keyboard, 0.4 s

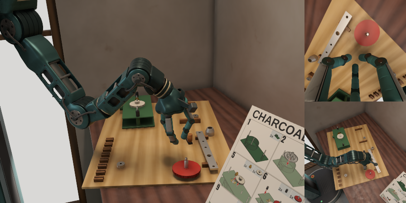R 53 466 877, 14 99 2, -98 14 -17, 22, tips 0 -20 153, 17 10 153, -17 10 153. Base. Camera 562, -2 37 93, 100 5 0

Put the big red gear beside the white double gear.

> d16 f13 s55 i1 e5
